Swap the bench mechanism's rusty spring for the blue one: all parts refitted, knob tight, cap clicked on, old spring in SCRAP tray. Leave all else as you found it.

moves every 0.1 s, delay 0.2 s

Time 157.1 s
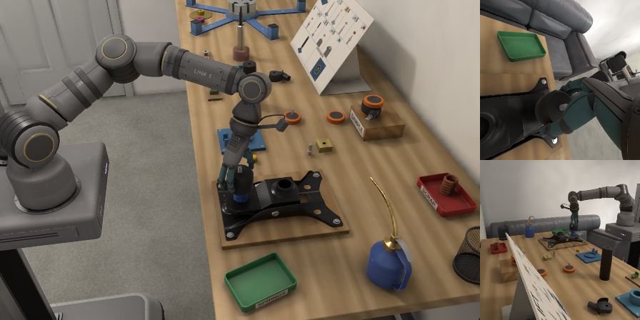C540 R500674446513598516438521424069t512498604i521580605m505580605e433615479

R501499499500429500500t500501500
R502500500500429500500
R502500500499429499500
R502500500499429499500
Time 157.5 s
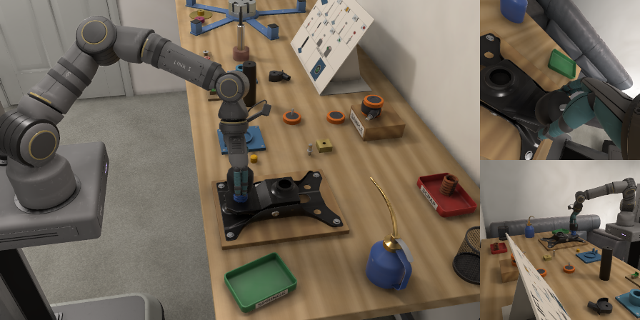C540 R500674446497598522514522403075t513495604i520583605m505583605e423606482

R501500500500429499500
R501500500500429499500
R501499501500428499500e501476440
R501498501500428499500
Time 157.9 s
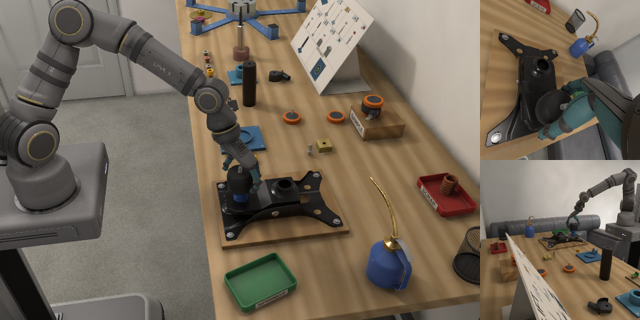C540 R500675446481598512584522450075t513496604i520583605m505583605e417590470

R501497501500429499500
R501497501501429499500
R501499501501429499500
R500500501501428500500
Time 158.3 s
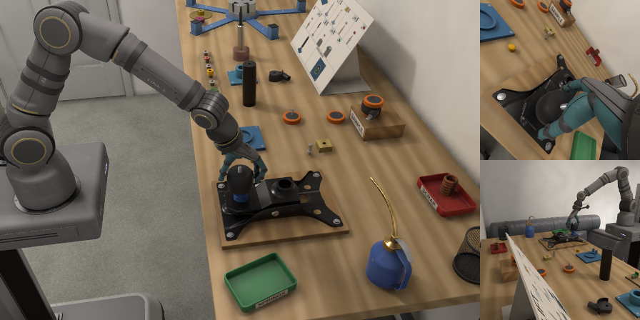C540 R500674446480598492592521534075t513496604i520583605m505583605e418584450

R499500501501428500500e529520486
R499500500501428500500
R498500499501429500500
R498500498500429500500
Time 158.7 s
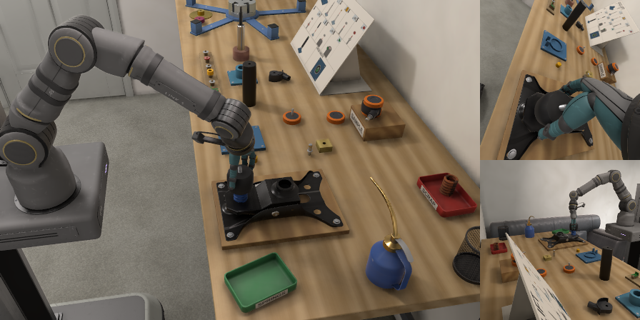C540 R500674446494598480530521593075t513496604i520583605m505583605e427589442

R498500498500431500500t500504500i500497500m500497500
R499500499500437500500t500506500i500495500m500495500
R499500499500447501500i500495500m500495500
R500500499500467500500t500505500i500495500m500495500
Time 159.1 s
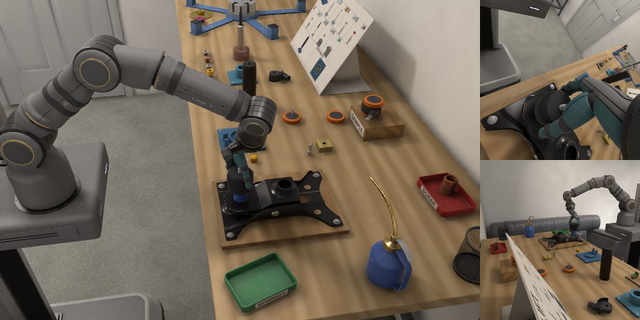C540 R500674446512598483447521582071t513498604i520581605m505581605e436597440

R500500499500485500500t500506500i500495500m500495500
R500500500500496500500t500506500i500495500m500495500
Rt500503500i500499500m500499500
Rt500509500i500496500m500496499
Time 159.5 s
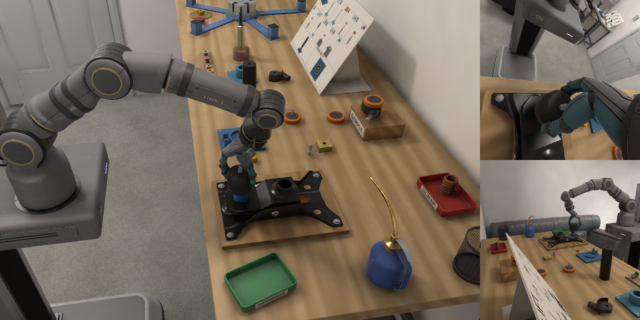C540 R500674446518598489420521556060t513504604i520576605m505576605e440602441

R500500500500503500500t500517499i500492500m500493499
R500500500500517500500t500526497i499487500m500488498e497496502
R500499500500534500500t501529496i499486500m500486498
R501499501500549500500t502531495i499484499m500484498
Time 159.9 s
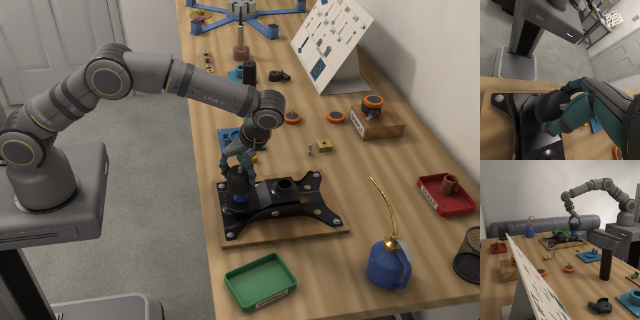C540 R500674446517598489420521557058t514505604i520575605m505575605e440602441

R501499501500557500500
R502499501500560500500i498484499
R502499500500561500500
R502499500500562500500
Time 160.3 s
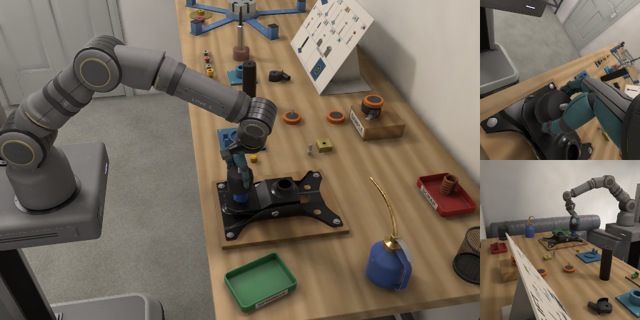C540 R500674446507598481468520593056t513506604i521574605m505574605e436598440

R502499500500562500500
R502499499500562500500
R502499499500562500500
R502499499500562501500e479487520
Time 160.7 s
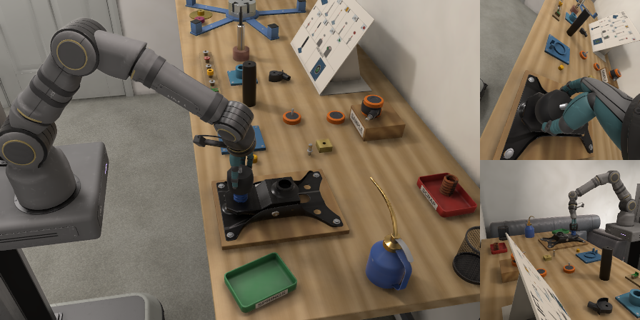C540 R500674446491598482542520589056t513506604i521574605m505574605e428590441

R502499498500562501500
R502499498500562501500t507531495
R502500497499562500500
R501500498499562500500
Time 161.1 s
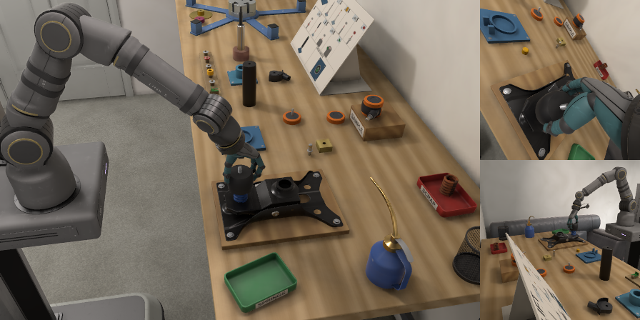C540 R500674446480598494592521534056t511506604i521574605m505574605e420584447

R501499498500561501500e495515551
R501499498500552500500
R501499498500540500500t507531494
R500499498500524500500
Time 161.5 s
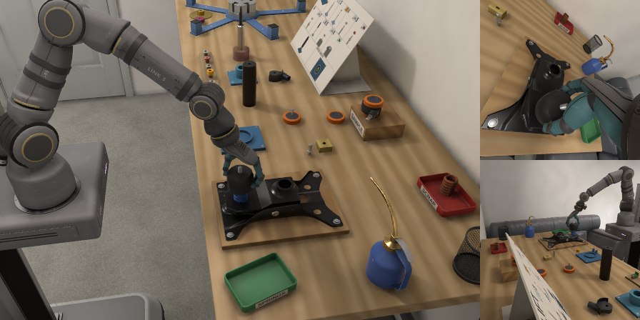C540 R500674446481598509590521462056t510506604i521574605m506574605e416586461

R500499497500512501500t511531494
hold
Rt513531494i495484498m498483497
hold
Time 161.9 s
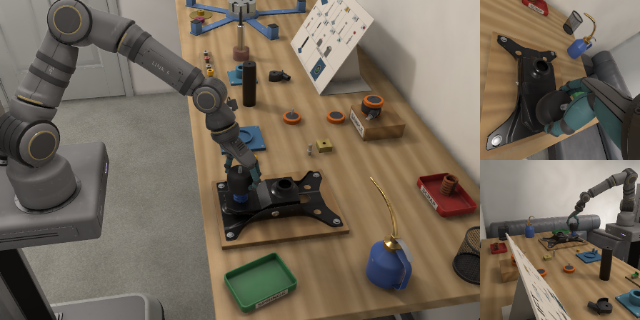C540 R500674446485598513577520440055t508506604i522573605m506575605e416590470

R500499498500505501500t514532494
R500499497501519501500
R500499497501534501500
R499499497500539502500
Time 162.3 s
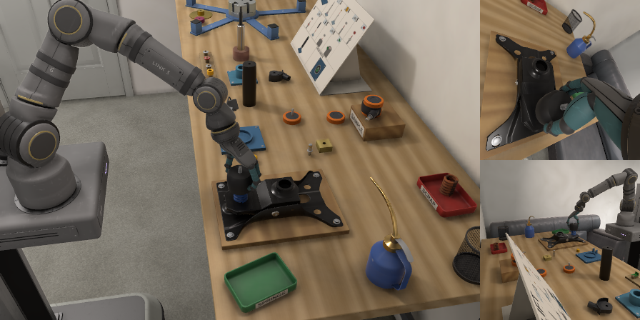C540 R500675446485598513576520438055t511506604i521573605m505574605e416591471

R499499497500536502500
R499499498501533501500t514533493i496483499
R499499498501531501500
R498499497501523502500
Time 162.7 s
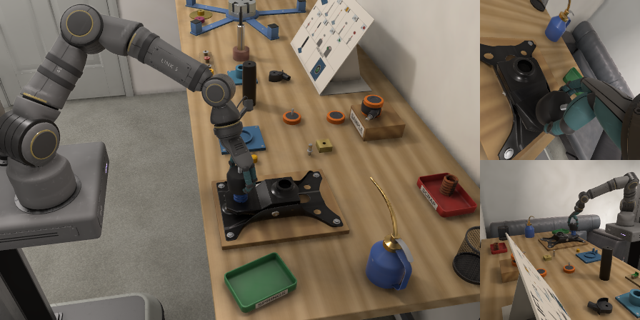C540 R500675446492598519544520413055t509506604i521573605m506575605e418597478

R498499497501514502500t518533493m498482497
R498499497
Rt522533493i494483498m497481497
hold
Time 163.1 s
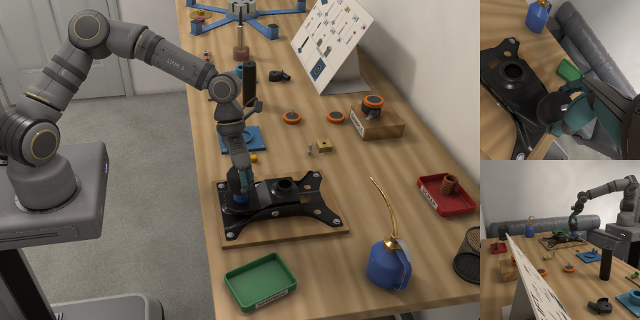C540 R501674446497598520525520405055t506507604i523573605m507576605e420602481

Rt514526497i496486499m498485498
R499499498501502502500t506509500i498496500m499495500
R500500499501500502500t500499500i500501500m500501500
Ri500502500m500501500
Rt501499500i500502500m500502500
Rt501499500i499502500m500502500
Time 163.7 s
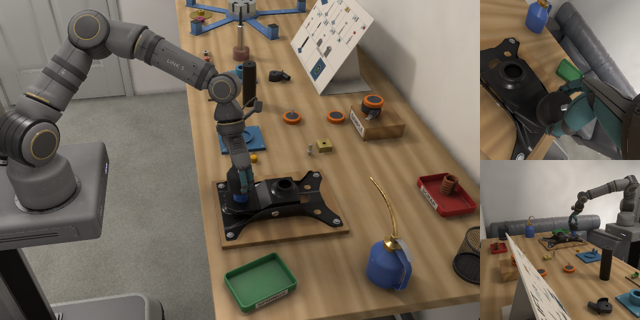C540 R501674446497598519526520405058t505505604i523574605m507577605e420602481

R500498500t502494500i499505500m500505500
R500491500501500501500t505488500i498509500m499509500
R500481500t505492501i498507500m499506500
R500471499t504497501i498502500m499501500e495493498
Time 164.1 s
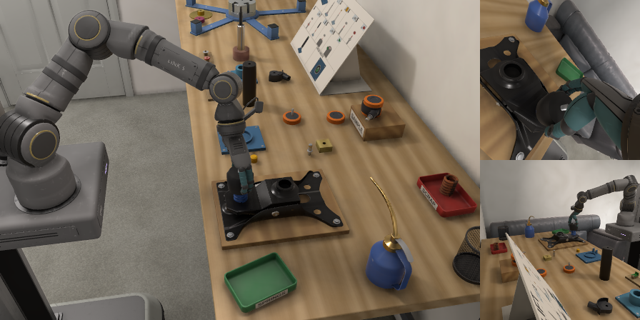C540 R500674446496598520525521405064t506502604i523577605m507580605e421602481

R500466499t503502501m499497500
R500468499t502502500
R500474499
R500485499
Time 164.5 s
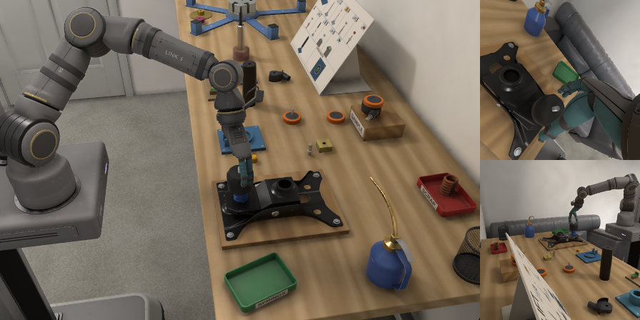C540 R500667446495598521525521406078t511494604i521583605m506585605e419599480

hold
R501498499
hold
hold
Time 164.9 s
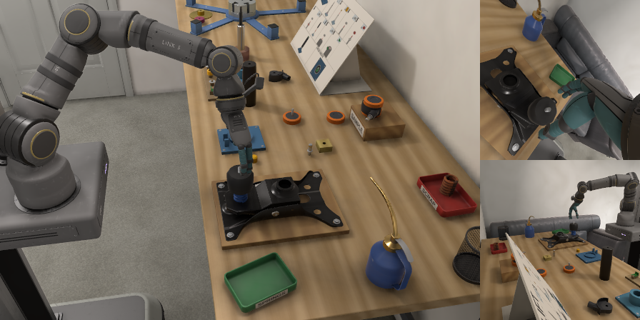C540 R500659446495598521525521406074t512496604i521583606m506583606e418597479

Ri499500500
Ri498501500m499495499
Rt500498500i496503500m499476493
Rt500495500i494505499m499460476
Rt500495499i494504498m500463463
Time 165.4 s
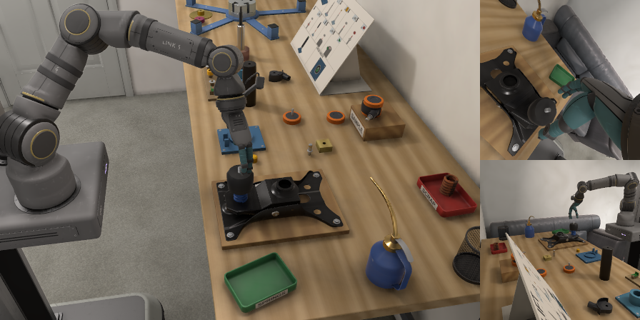C540 R501659446495598521525521406074t512496604i520583606m505581605e418597479

Rt500496499m501480467
Ri499502499m501494484
Ri500503499m500498494
Rm500500497
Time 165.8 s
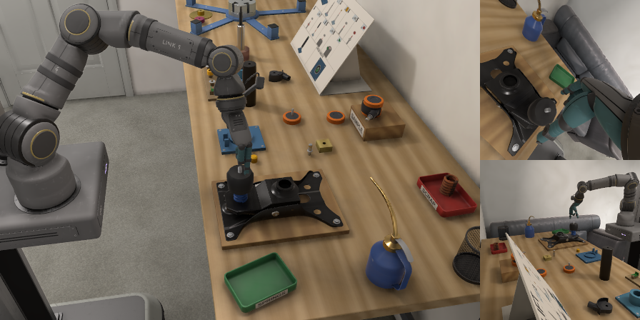C540 R501659446495598521525521406059t512491604i513586605m505538570e418597479

R500499501500499500500t501503501i500497501m500500497
R502495508499492500500t501508501i500490501
R504491518498484499500t500511501i500488500
R507492534496476498500t500513500i500490499
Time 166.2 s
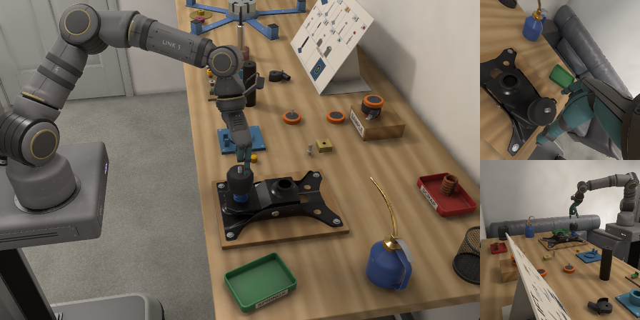C540 R501659446495598521525521406059t512490603i513587605m505537563e418597479

R509495548495471497500t500512500i500491500
R510498557494468496500t500512500
R511499560494467495500t500506500i500495500
R510501559495467495500t500504500i500496500
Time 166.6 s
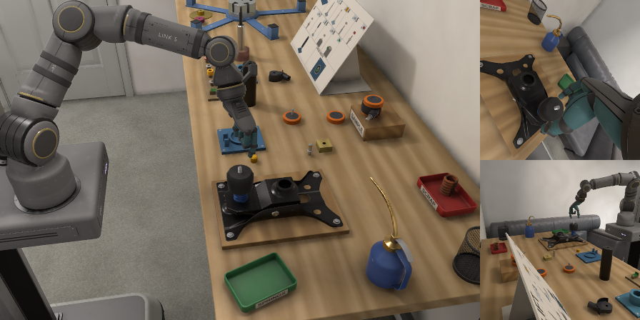C540 R502656457492599515549517415037t513505604i513572605m505537563e414596480

R510504557496467495500t500503500i500496500
R509510551497466495500t500503500
R508517545498465495500i500496500
R507526537499465495500t501512499i501487498m500500498
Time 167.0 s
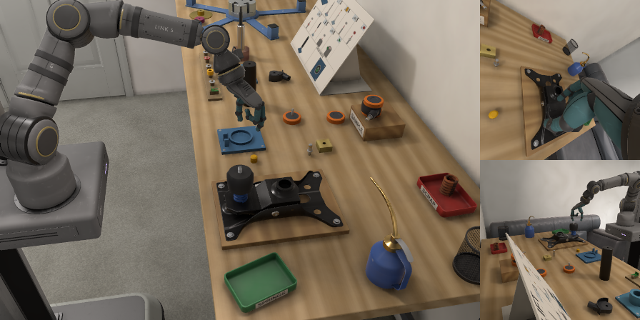C540 R506657478494600505580508441027t513512604i513566606m505537562e409596483

R506534529500465496500t500501500i499500500m501500500
R504543519500465497500i499504500m500500501
R503550512501465498500m500500501
R501555505501466499500
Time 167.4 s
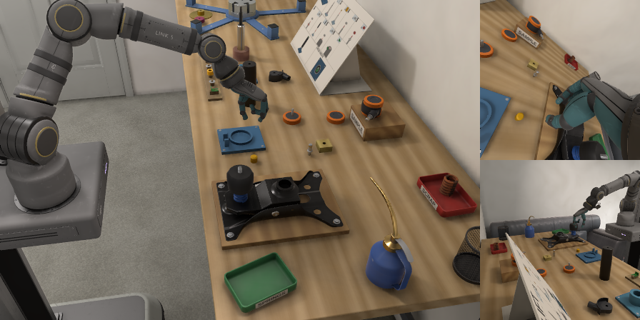C540 R509665493499600500598501481016t513519604i513558605m505537561e410595481

R501555501501468500500
R501546499501474500500
R501534498501480500500
R500519499
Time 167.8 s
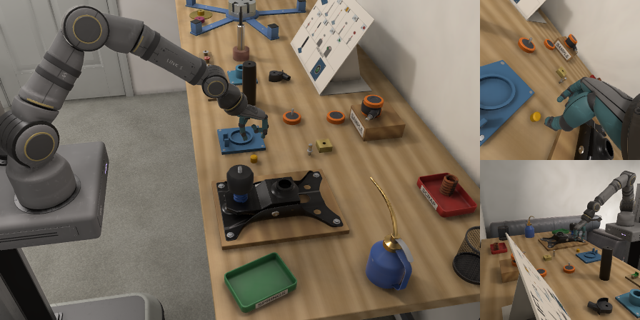C540 R510685496500600499597500524023t513515604i512564605m505537562e422594470

R500507499501495500500
hold
hold
R500500498
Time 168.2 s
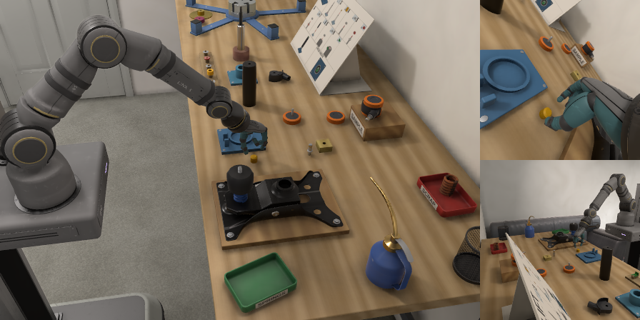C540 R510693496500600500591500541023t513515604i512564605m505537562e431597461

hold
hold
R500508499
R500515499t500504500i500497500
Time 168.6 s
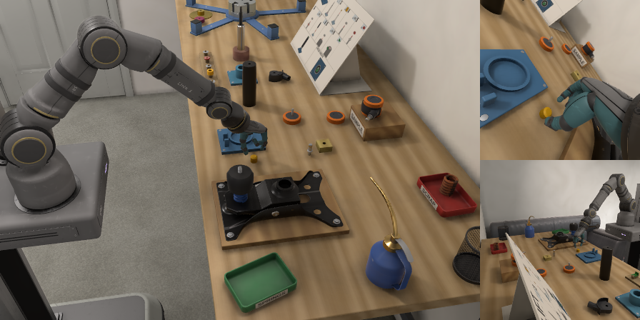C540 R510693496500600500591500541023t513515604i512564605m505537562e431597461

R500520499t500506500i500495500
R500519499i500495500
R500513499t500505500i500495500
R500506499t500504500i500495500
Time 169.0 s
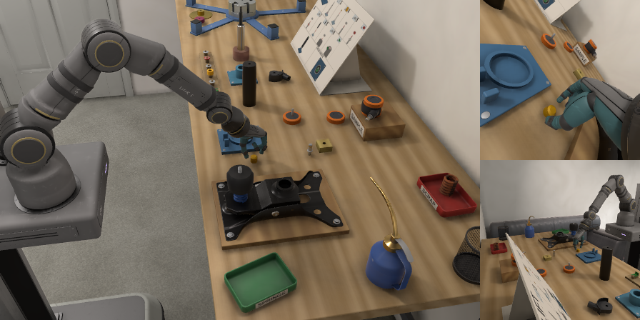C540 R510698496500600500591500541019t513518605i513562605m505536562e433599461

Rt500504500i500495500
Rt499504500i500495500
Rt499504500i500495500
Rt500505500i501494500
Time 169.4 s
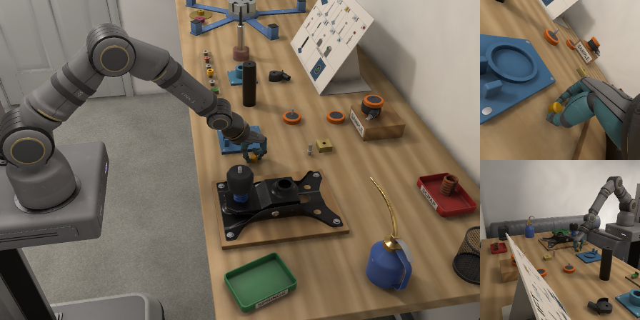C540 R510701496500600500591500541012t513522605i513557605m505536562e435600460

Rt501504499i501495499
Rt501509497i501491497m500500498
Rt502514495i502487495m500500497
hold
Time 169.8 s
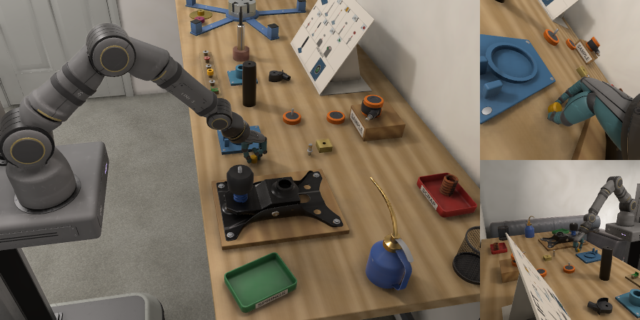C540 R510701496500600500591500541007t512525605i513553606m505536562e435600460

Rt501514495i502486495m500500497
Rt501514496
Rm500500497
R500497499
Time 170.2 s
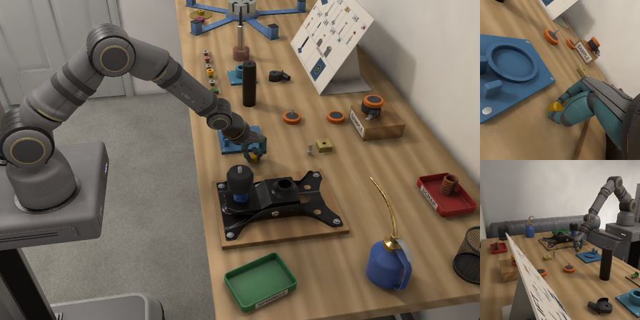C540 R510701496500600500591500541006t513526604i513552605m505537559e435600460

R500487499
R500473499m500500498
R500458499
R500447499
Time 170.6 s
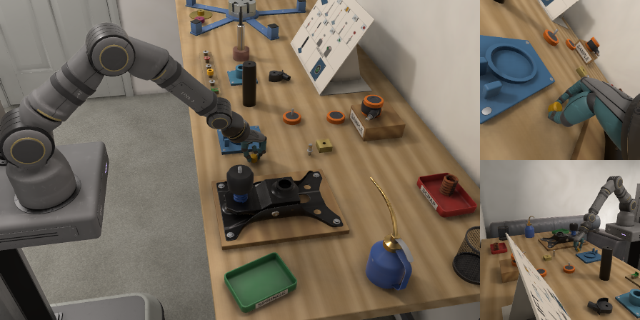C540 R510700496500600500591500541006t513526604i513552605m505537557e434600460

R499441497m500500498
R499440494500501500500
R497442486500503500500e471479495
R496446476500505500500m500501499e472480491
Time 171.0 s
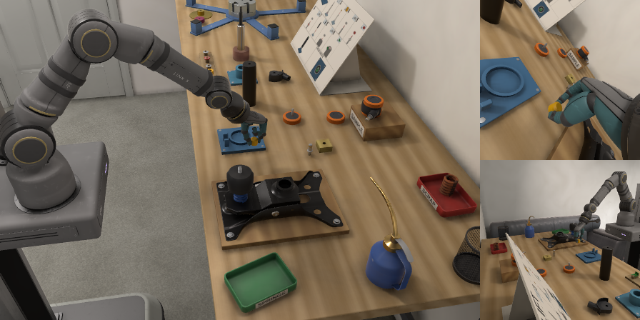C540 R510683496500600500591500541006t513526604i513552605m506537555e426592460

R493455464500507500500e473481486
R492466454500508500500
R490479447500510500500
R490488442500511501500
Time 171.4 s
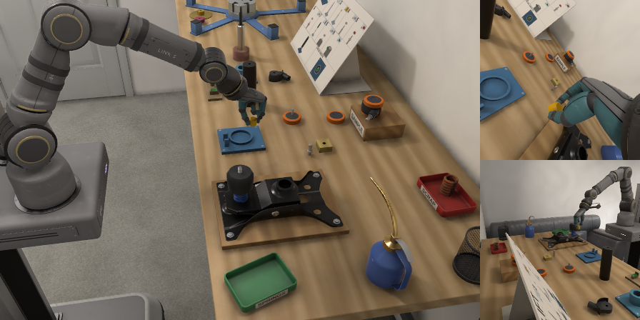C540 R508663488501600500593499536006t513526604i513552605m506538553e416584457

R489495441500511501500
R489499440500511501500
R489501441500511500500
R490503443500512500500
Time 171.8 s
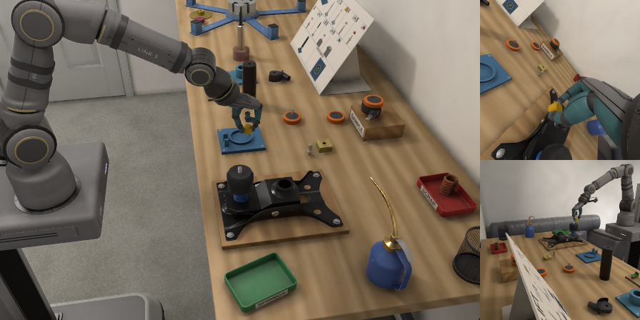C540 R504657468500600501597499524006t513526604i513552605m506538553e408579449

R493509457500511500500
R496515472499510500500
R498513487
hold
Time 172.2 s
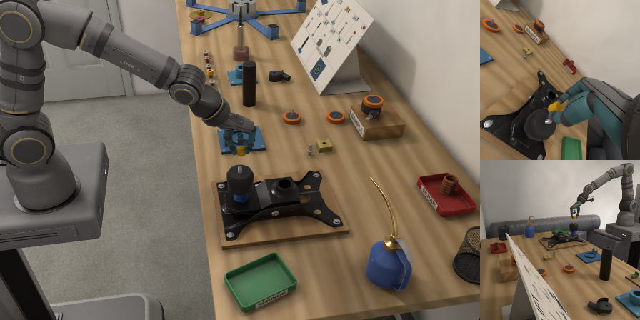C540 R500658449501600501600499510006t513526604i513552605m506538553e404577444

hold
hold
hold
hold
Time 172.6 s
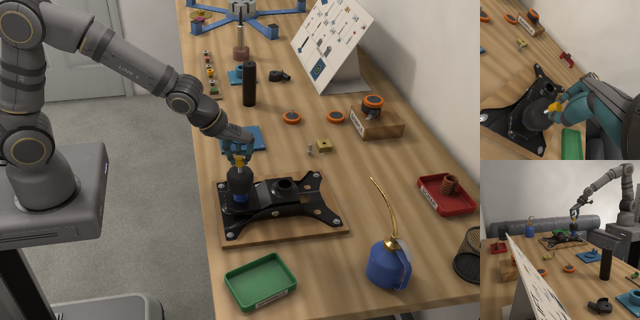C540 R500662445501600500600499505006t513526604i513552605m506538553e405578444

R501500500
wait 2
R502504500
R502507500
R501511499
R500511499
R500508500
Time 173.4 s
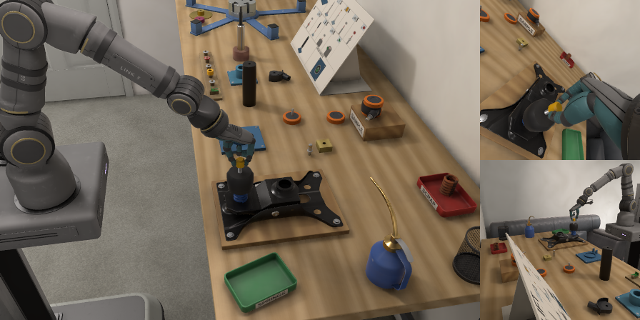C540 R500663446501600500600499505006t513526604i513552605m506538553e406578445

hold
hold
hold
hold
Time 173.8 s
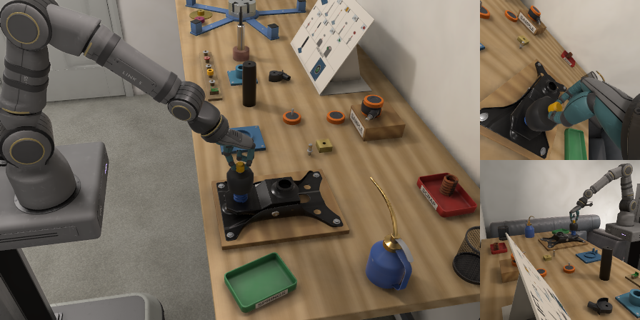C540 R500666445501600500600499505007t513526604i513552605m506538553e407578445

Rt502511497i502490497
R501499500t501504499i501496499
Rt500499500i500501500
R501499500t500499500
Rt500499500i500502500
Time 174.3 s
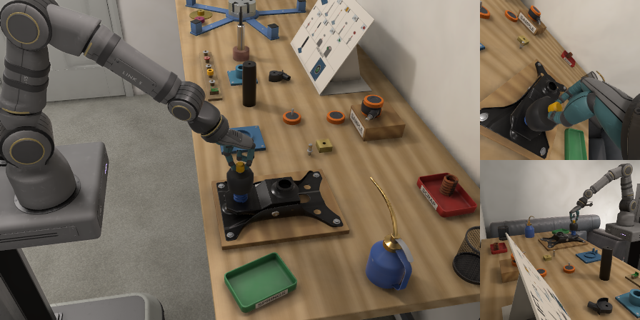C540 R500666446501600500600499505008t513525605i513553605m506538553e407578445

Rt500498500i500502500
R501499499t500495500i500505500m500500501
R501494499m500499505
R501490499t500497500m500498506
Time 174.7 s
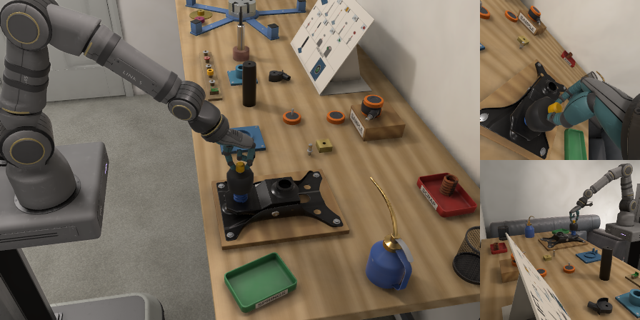C540 R500666446501600500600499505011t513522605i513555605m506538553e407578445

R500487500m500499506
R500487499m500500505
R500491500
R501496499
